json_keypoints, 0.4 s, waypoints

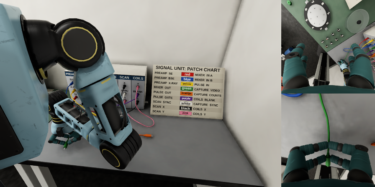R 285 -154 19, 4 0 -100, -34 -94 -1, 0, tips 19 -5 107, 19 6 107, -19 11 107, -19 -11 107. L 547 107 361, 0 0 -100, 29 -96 0, 112, tips 19 66 131, 19 -66 131, -19 -66 131, -19 66 131. Base. Camera -256 -198 520, 76 -44 -48, -49 -87 3
{"right": {"points": [280.3, -153.2, 139.3, 288.1, -144.3, 19.5, 281.3, -163.1, 19.3], "thumb": [18.6, -5.0, 106.8], "index": [18.6, 6.1, 107.2], "middle": [-18.6, 10.6, 106.6], "ring": [-18.6, -11.3, 106.9]}, "left": {"points": [547.3, 107.4, 481.4, 566.2, 44.3, 361.4, 527.6, 170.2, 361.4], "thumb": [18.6, 66.1, 131.0], "index": [18.6, -66.1, 131.0], "middle": [-18.6, -66.1, 131.0], "ring": [-18.6, 66.1, 131.0]}, "base": [0.0, 0.0, 0.000]}

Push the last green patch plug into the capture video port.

{"right": {"points": [283.7, -171.9, 167.3, 286.6, -160.7, 47.5, 288.7, -180.6, 47.3], "thumb": [18.6, 3.9, 99.3], "index": [18.6, -7.9, 94.1], "middle": [-18.6, -3.7, 94.7], "ring": [-18.6, 3.1, 94.9]}, "left": {"points": [547.7, 107.3, 481.1, 566.6, 44.3, 361.0, 528.0, 170.2, 361.1]}}
